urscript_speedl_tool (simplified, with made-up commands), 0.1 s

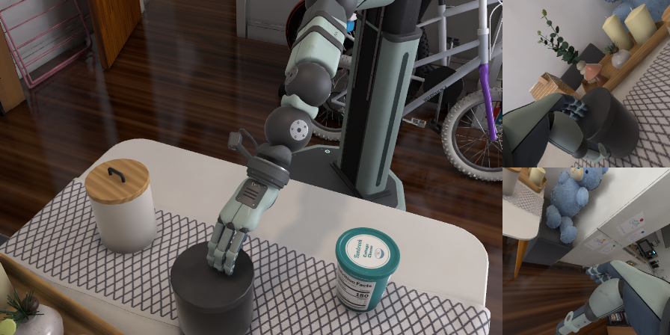R -194 415 1210, 0 100 0, -93 0 -36, 81, tips 13 -10 103, 18 89 104, 3 90 105, -11 90 102. L -33 571 495, -17 97 -15, 48 22 85, 65, tips 13 0 104, 18 -79 105, 3 -76 106, -11 -79 102. Camera 683, 0 64 77, 100 0 0

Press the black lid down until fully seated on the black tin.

right: speedl(in_tool([0.008, 0.005, 0.002, 0.01, -0.02, 0.00]), a=5)
right: rq_move(0)
right: set_thumb([0.000, 0.000, 0.000])
right: set_index([0.000, 0.000, 0.000])
right: set_middle([0.000, 0.000, 0.000])
right: set_ring([0.000, 0.000, 0.000])
left: speedl(in_tool([-0.006, 0.017, -0.106, 0.00, 0.00, 0.00]), a=5)
left: rq_move(18)
left: set_thumb([0.000, 0.037, 0.000])
left: set_index([0.000, -0.039, 0.000])
left: set_middle([-0.003, -0.048, -0.001])
left: set_ring([0.000, -0.028, 0.000])
